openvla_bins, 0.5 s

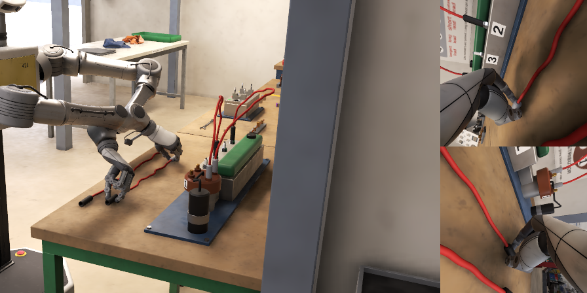R -329 155 1590, -26 92 -28, 93 16 -32, 7, tips 16 35 134, 16 68 136, 6 47 81, -11 43 71. L -182 44 1963, 16 60 78, -94 -16 31, 6, tips 16 -36 135, 17 -68 136, 7 -47 80, -11 -44 71. Base. Camera 673, 6 -95 -31

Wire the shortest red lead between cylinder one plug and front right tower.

128 127 128 130 128 128 0 131 156 115 133 101 114 128 128 125 128 128 126 128 128 127 128 128 128 0 132 99 112 134 156 113 128 128 124 128 128 125 128 128 128
